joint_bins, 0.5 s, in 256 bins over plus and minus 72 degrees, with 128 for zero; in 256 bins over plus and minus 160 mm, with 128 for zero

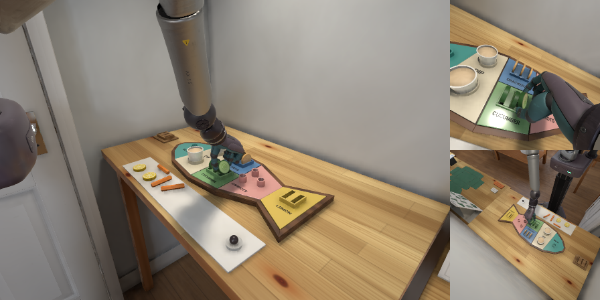R joints 26 67 28 101 10 -19 -25, 589 46 61, 0 26 -97, 100 -5 -1, 23, tips 15 21 124, 15 74 125, 6 45 65, -10 42 57, -22 41 52. Torso joints 874. Base. Camera 165 -492 413, 57 71 -40, 77 -64 -2

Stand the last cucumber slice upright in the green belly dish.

160 153 154 120 104 148 125 21 128 128 128 128 128 128 128 128 128 128 128 128 128 128 128 128 128 128 128
